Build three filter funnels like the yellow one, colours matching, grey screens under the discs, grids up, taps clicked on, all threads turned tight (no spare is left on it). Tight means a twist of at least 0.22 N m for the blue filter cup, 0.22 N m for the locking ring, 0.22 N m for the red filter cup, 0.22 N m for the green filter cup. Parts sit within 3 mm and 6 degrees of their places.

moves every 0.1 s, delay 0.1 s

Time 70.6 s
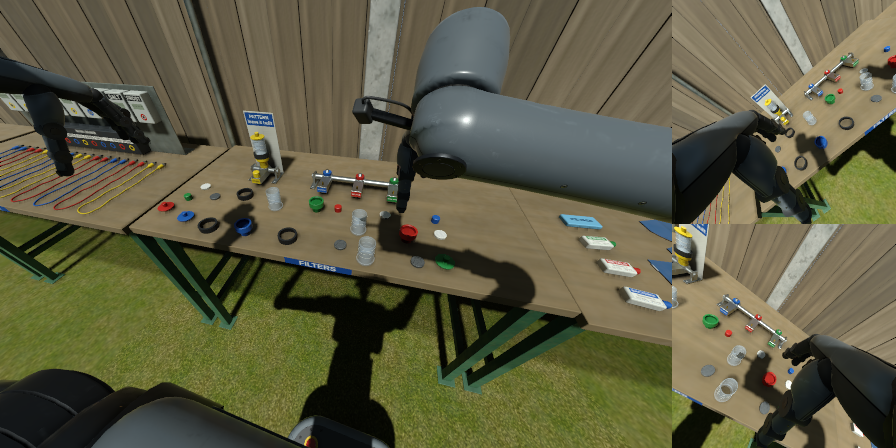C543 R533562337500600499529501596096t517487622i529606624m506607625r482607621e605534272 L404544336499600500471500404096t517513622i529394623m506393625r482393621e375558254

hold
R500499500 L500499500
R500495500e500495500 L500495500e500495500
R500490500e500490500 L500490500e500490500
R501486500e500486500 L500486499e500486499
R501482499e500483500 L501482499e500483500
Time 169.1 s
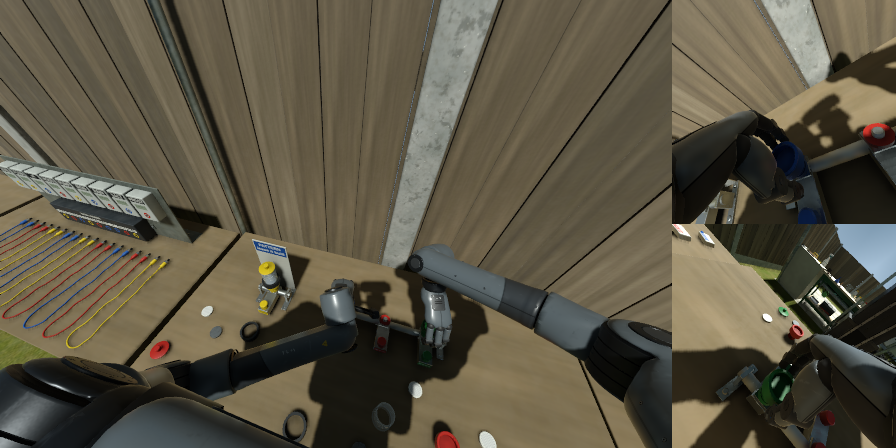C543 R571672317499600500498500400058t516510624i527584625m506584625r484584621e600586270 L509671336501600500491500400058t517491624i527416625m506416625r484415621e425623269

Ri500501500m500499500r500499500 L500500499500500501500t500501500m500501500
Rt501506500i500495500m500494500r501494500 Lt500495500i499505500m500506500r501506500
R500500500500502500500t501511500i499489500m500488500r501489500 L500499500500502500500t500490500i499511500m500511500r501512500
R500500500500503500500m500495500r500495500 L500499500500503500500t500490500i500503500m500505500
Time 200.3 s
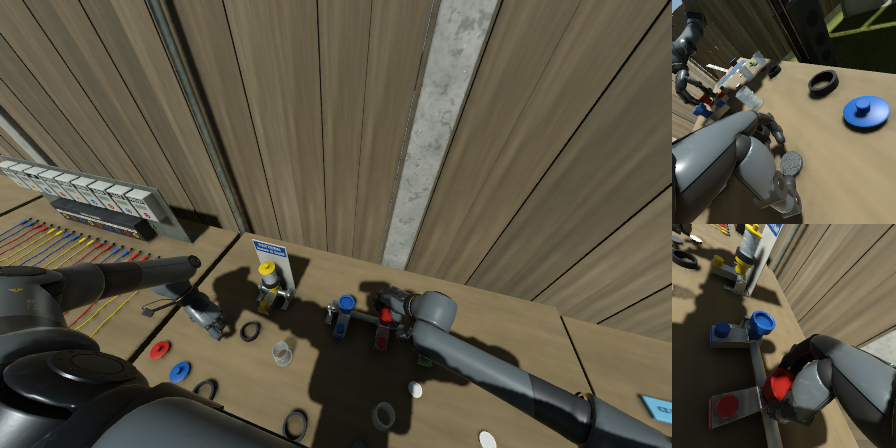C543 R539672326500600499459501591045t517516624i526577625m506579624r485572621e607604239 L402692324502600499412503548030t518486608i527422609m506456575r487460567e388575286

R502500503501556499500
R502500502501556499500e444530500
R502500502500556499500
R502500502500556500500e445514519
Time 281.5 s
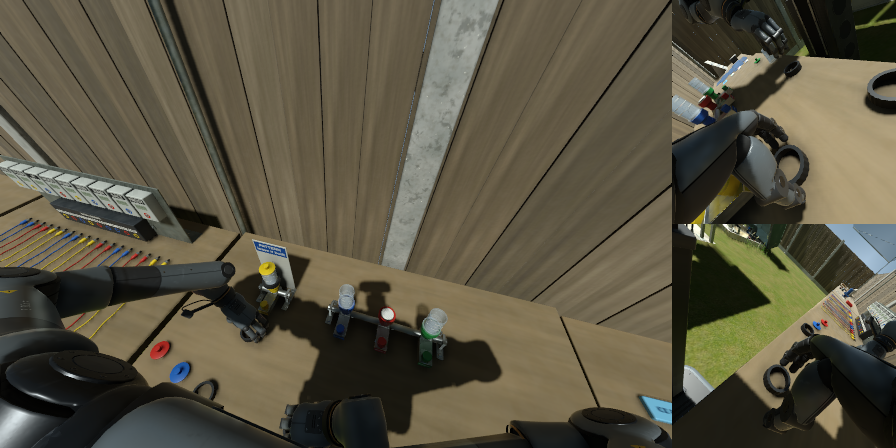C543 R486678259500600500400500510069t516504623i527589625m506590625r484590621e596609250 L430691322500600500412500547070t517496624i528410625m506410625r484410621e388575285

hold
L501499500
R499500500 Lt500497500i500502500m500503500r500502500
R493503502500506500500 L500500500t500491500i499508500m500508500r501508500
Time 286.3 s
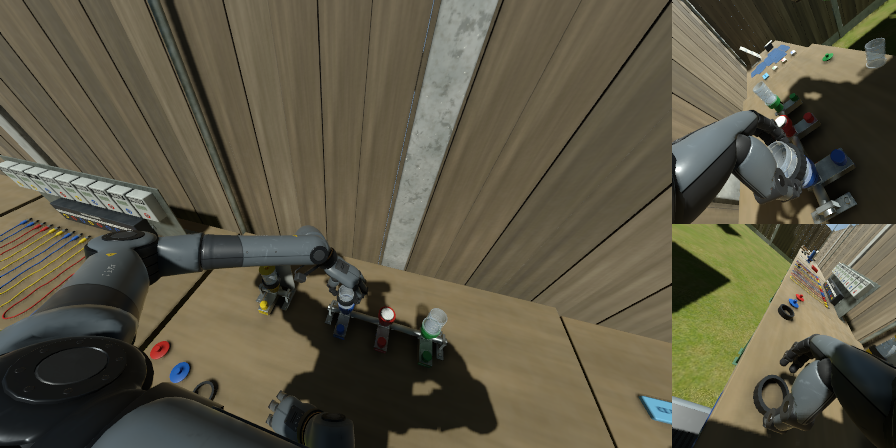C543 R474685262499600500412500547069t516504623i527589625m506590625r484590621e581624232 L508660336501600500404501529053t517487623i527418625m506417625r485424621e410580308

L500514500
L499508500
hold
hold
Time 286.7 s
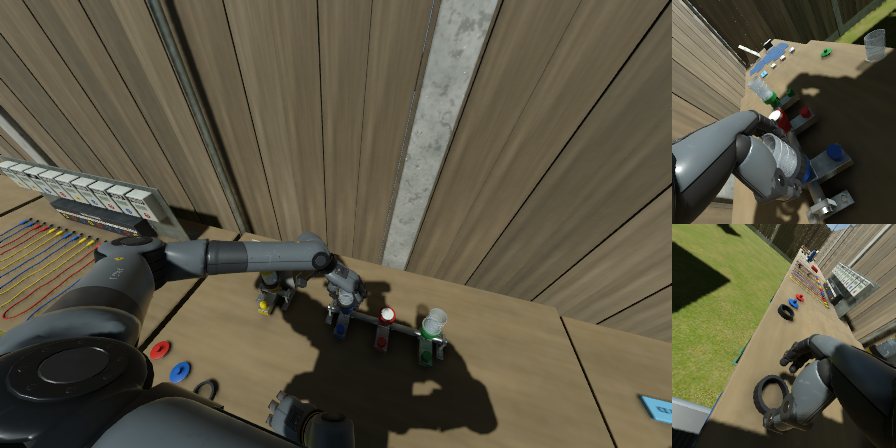C543 R474685263499600500412500547069t516504623i527589625m506590625r484590621e581624232 L508665336501600500404501529053t517487623i527418625m506417625r485424621e412583308

hold
hold
L500500500
L500502500
L500504500
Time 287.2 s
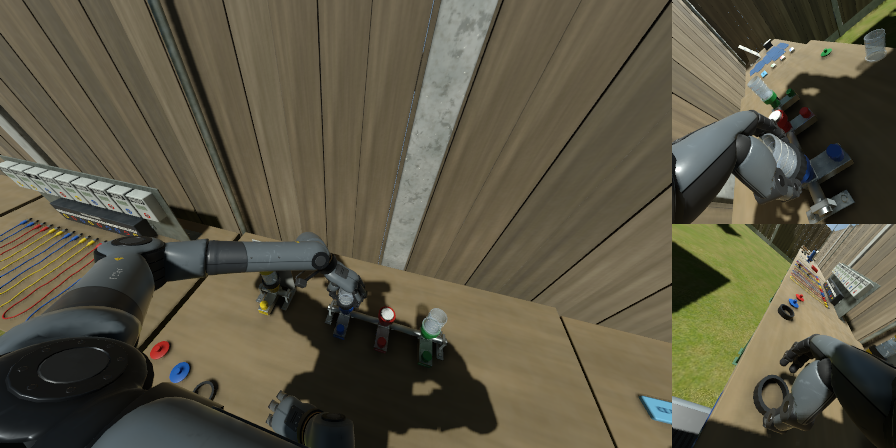C543 R474685263499600500412500547069t516504623i527589625m506590625r484590621e581624232 L508665336501600500404501529053t517487623i527418625m506417625r485424621e412583308

L500505500
L500504500
L500503500
L500504500
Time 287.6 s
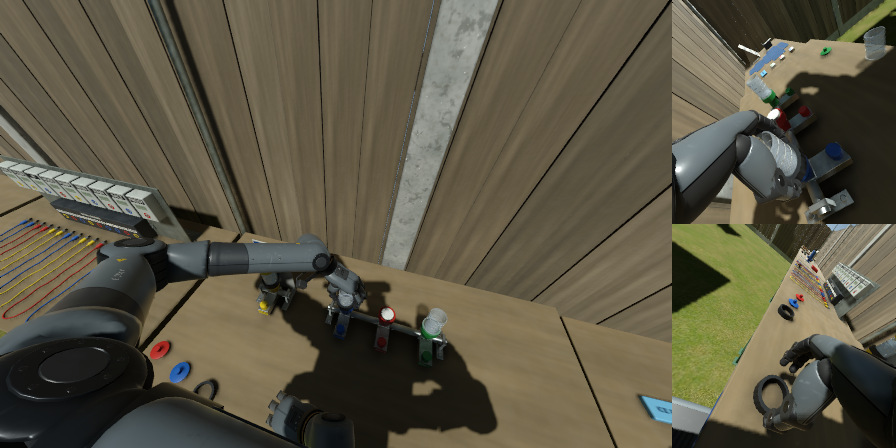C543 R474685263499600500412500547069t516504623i527589625m506590625r484590621e582624232 L508666336501600500404501529053t517487623i527418625m506417624r485424621e412584308

L500500500
hold
hold
hold
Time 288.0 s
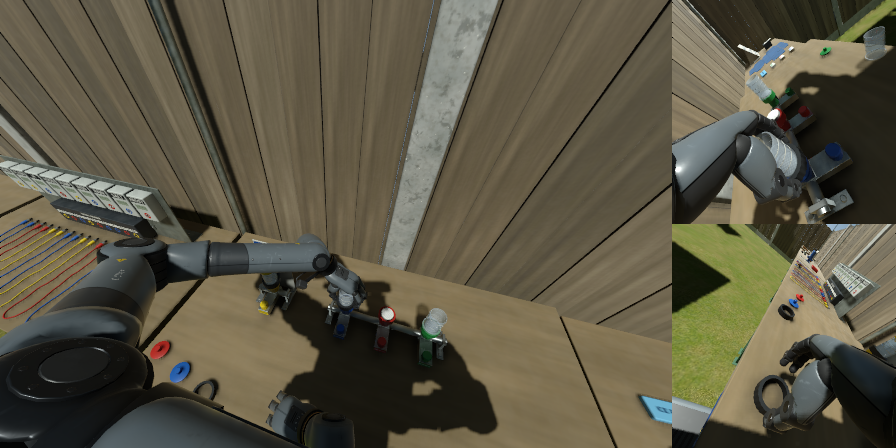C543 R474685263499600500412500547069t516504623i527589625m506590625r484590621e581624232 L508666336501600500404501529053t517487623i527419625m506417624r485424621e412584308

Lt502484498
hold
hold
R500504501
R501511501
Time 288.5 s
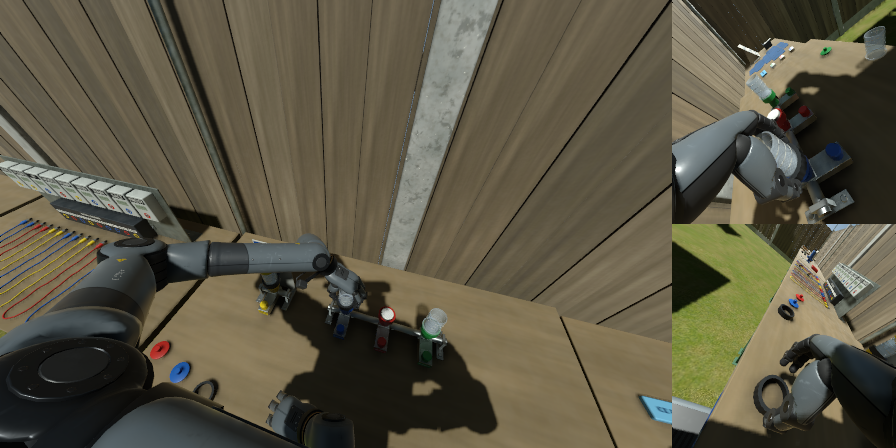C543 R474685263499600500412500547069t516504623i527589625m506590625r484590621e581624232 L508666336501600500404501529053t517487623i527419625m506417624r485424621e412584308

R501515501
R501515501
R501510501
hold
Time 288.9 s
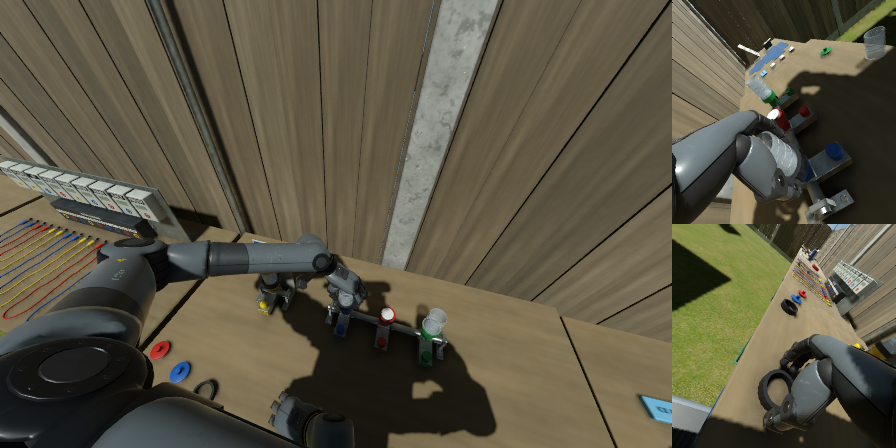C543 R474691263500600500412500547069t516504623i527589625m506590625r484590621e580624231 L508666336501600500404501529053t517487623i527419625m506417624r485424621e412584308

hold
R500501500t501502500i500499500r500499500
Rt501508500i499494500m500494500r501493500
R500501500501501499500t500512500i499488500m500488500r501488500
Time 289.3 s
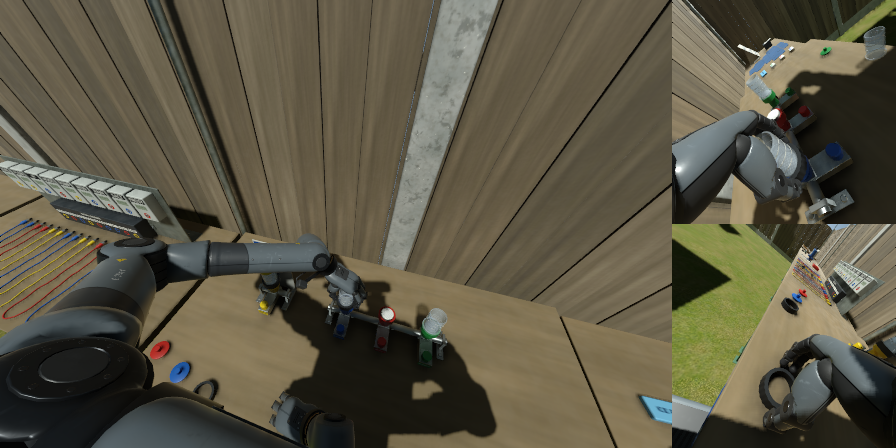C543 R474692263499600500412500547068t517505623i527589625m506590625r484589621e580624231 L508666336501600500404501529053t517487623i527419625m506417624r485424621e412584308

Rt500506500m500489500r501489500
R500500500500500500500t500499500i500499500m500495500r500495500
Rt501506500i500499500m500501500r500498500
Rt501514499i500497499m500500499
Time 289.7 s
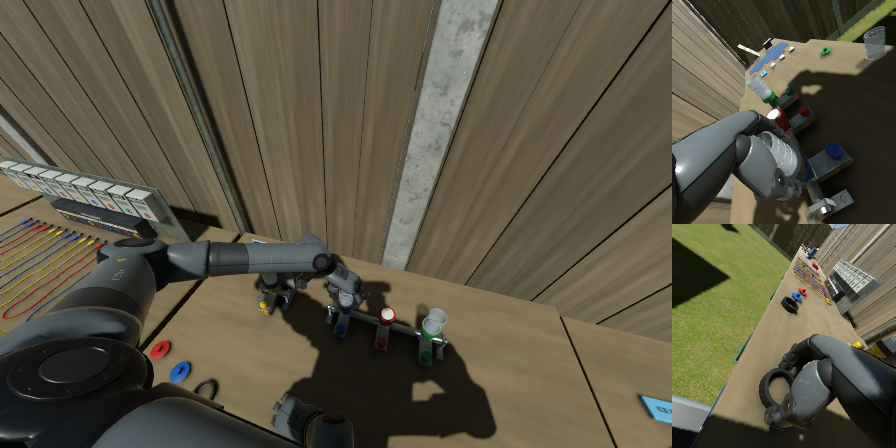C543 R474692263500600500412500548056t517509623i527581625m506581625r485578621e580625231 L508666336501600500404501529053t517487623i527419625m506417624r485424621e412584308

Rt501519498i499492499m500498499
Rt501516498m500495499
Ri499488499m500493499r500498500
R500499500
R502491501
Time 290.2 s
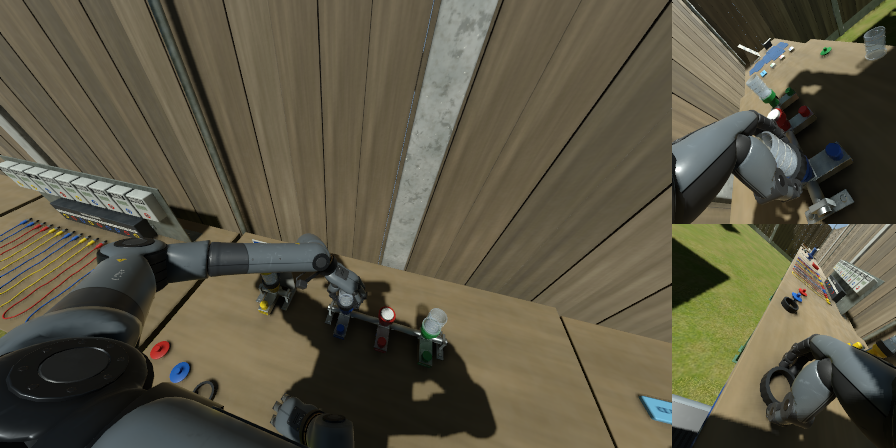C543 R474692263500600500412500548053t517513623i527582624m506583625r485577621e580625231 L508666336501600500404501529053t517487623i527419625m506417624r485424621e412584308

R506482503t501516498i499489499
R518477510500499500500
R531476517500498500500
R540476522500498500500
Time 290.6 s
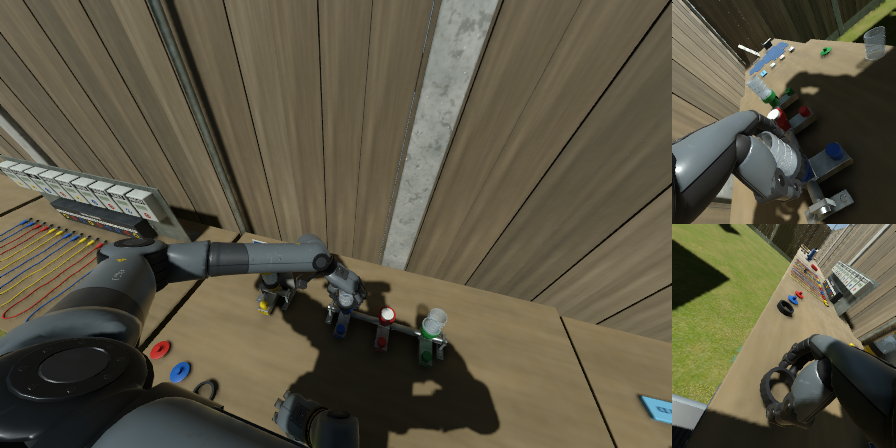C543 R478686265500600500412500547053t516513623i527582624m506583625r485576621e585622232 L508666336501600500404501529053t517487623i527419625m506417624r485424621e413584308

R543476524500497500500e540469518
R544475524500497500500e540464519
R544476524500497499500
R544476524
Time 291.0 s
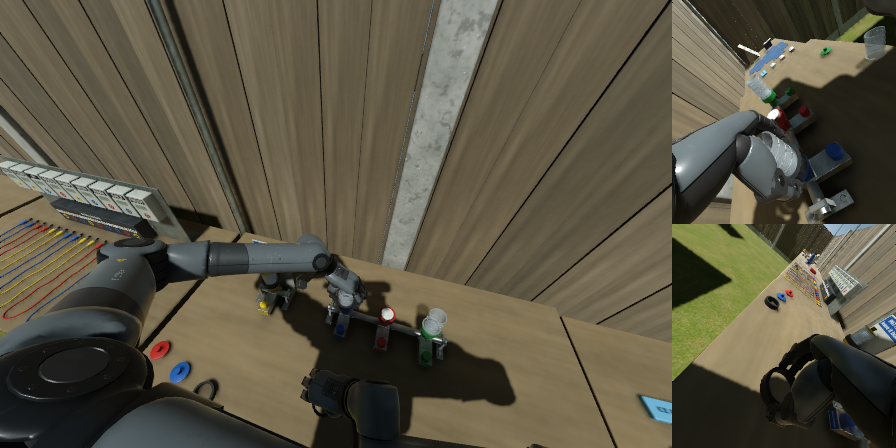C543 R496675275500600501410499544053t516513623i527582624m506583625r485576621e601610239 L508666336501600500404501529053t517487623i527419625m506417624r485424621e412584308

R545476525499498500500
R545476524499497500500t503516498
R544476524500497499500
R544476524500498499500
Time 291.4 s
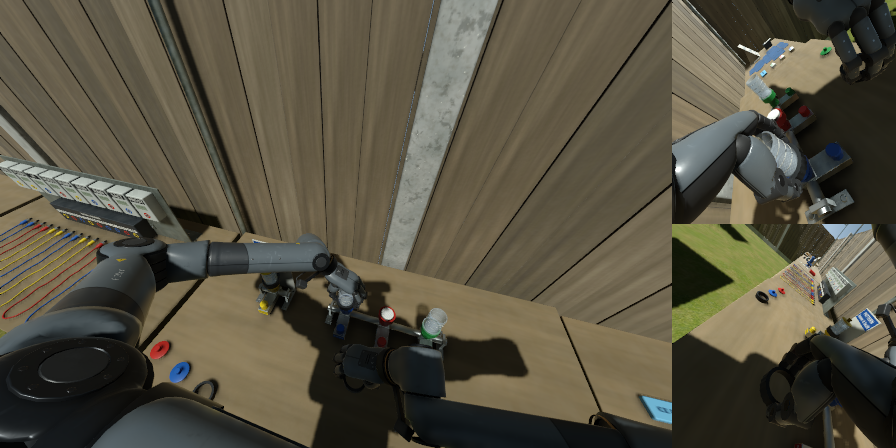C543 R515665285500600500408500540053t516513623i527582624m506583625r485576621e616590243 L508666336501600500404501529053t517487623i527419625m506417624r485424621e412584308

R544477525500498500500
R545477524500497500500
R545477524499497499500
R545476525499498499500
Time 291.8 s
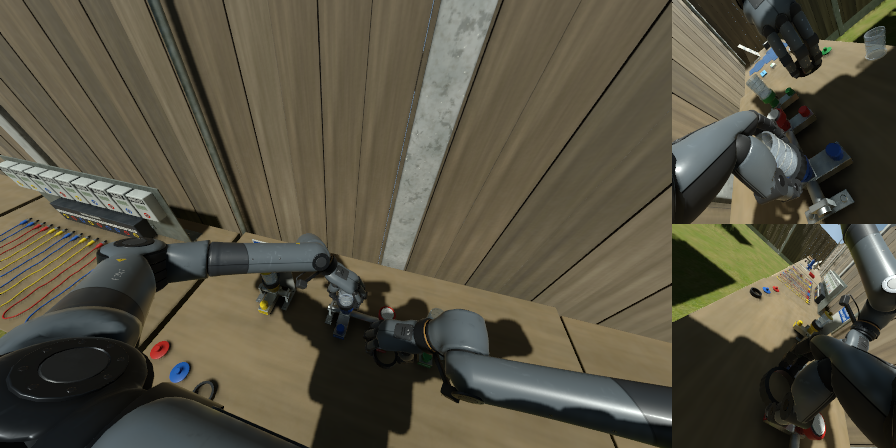C543 R534655296500600501407499537053t517513623i527582624m506582625r485576621e624567244 L508666336501600500404501529053t517487623i527419625m506417624r485424621e412584308

R545476525499498499500
R545477525499498499500
R544478524499497500500
R544484523499497500500
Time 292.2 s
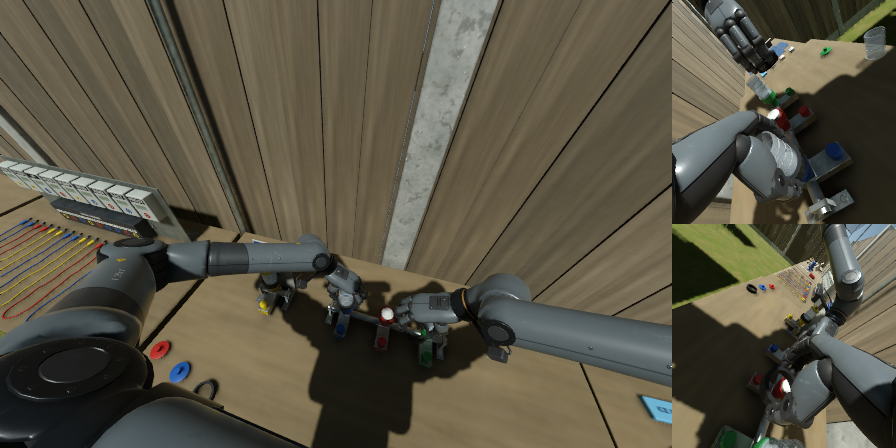C543 R554645306501600501406500534053t517513623i527582624m506582625r485576621e625549242 L508666336501600500404501529053t517487623i527419625m506417624r485424621e412584308

R542493522500497500500
R528509515
R513520508
R504516502
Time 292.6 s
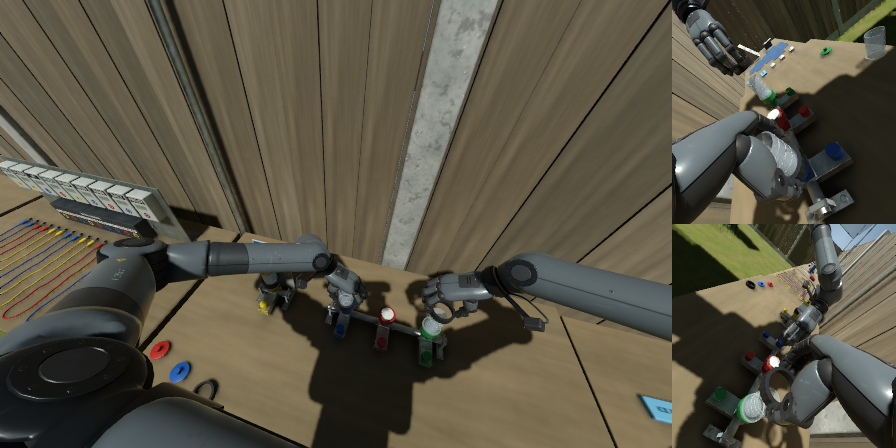C543 R570642315500600501405500530053t517513623i527582624m506582625r485576621e625549241 L508666336501600500404501529053t517487623i527419625m506417624r485424621e412584308

hold
hold
Rt501516498
hold
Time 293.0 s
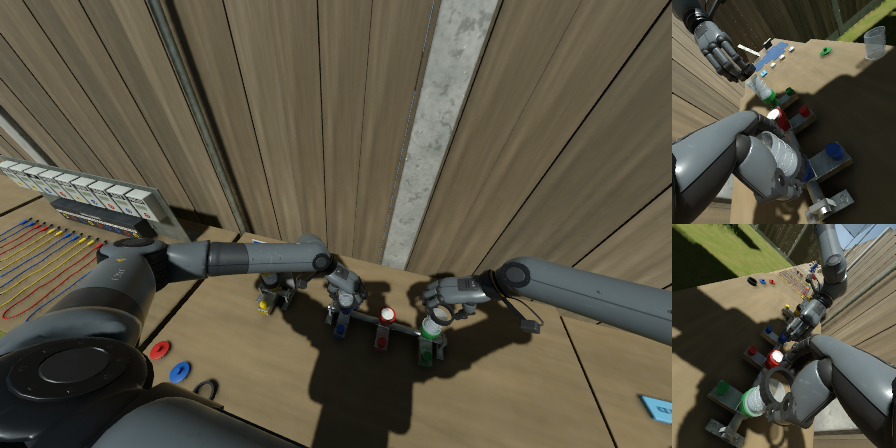C543 R571646316500600501405500530053t517513623i527582624m506582625r485576621e625551242 L508666336501600500404501529053t517487623i527419625m506417624r485424621e412584308

R500503502
R500505504
R500509503
R500512501e498503506
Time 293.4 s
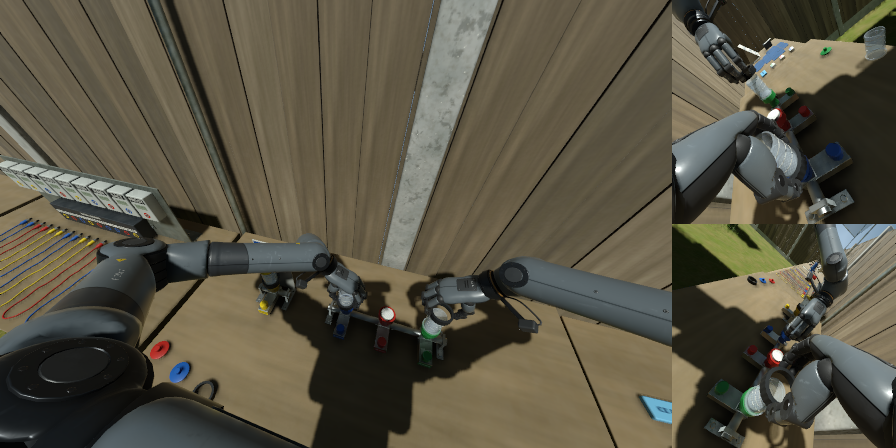C543 R571647316501600501405500530053t517513623i527582624m506582625r485576621e625552243 L508666336501600500404501529053t517487623i527419625m506417624r485424621e412584308

R500515500
R500515500
R500518499
R500519500
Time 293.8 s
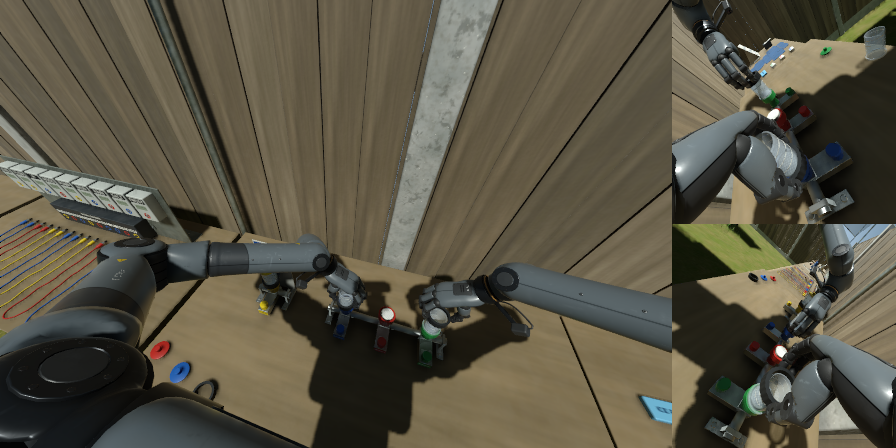C543 R571653316500600501405500530053t517513623i527582624m506582625r485576621e624555245 L508666336501600500404501529053t517487623i527419625m506417624r485424621e412584308

R500521500
R500520500
R500518500
R500514500
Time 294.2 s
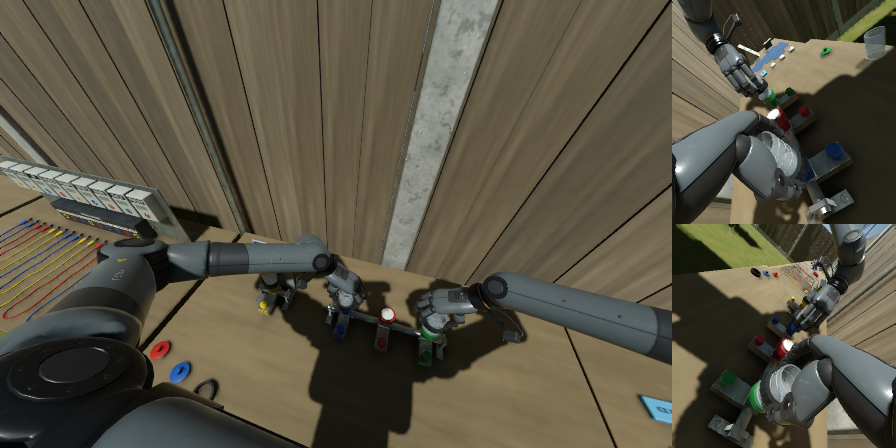C543 R571662316500600501405500530053t517513623i527582624m506582625r485576621e623560248 L508666336501600500404501529053t517487623i527419625m506417624r485424621e412584308

R500508500
hold
hold
hold
hold
